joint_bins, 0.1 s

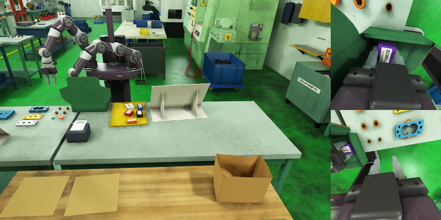R joints 42 15 11 115 4 37 -45, 324 -419 1061, 6 0 -100, 0 -100 0, 36. L joints -55 61 2 71 1 47 -40, 357 -232 926, -1 1 -100, -100 6 1, 44. Torso joints 770. Base. Camera 1906 307 1695, -87 8 -49, 8 100 2

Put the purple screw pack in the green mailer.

128 128 128 128 128 128 128 99 128 133 129 125 128 125 128 92 128 128 128 128
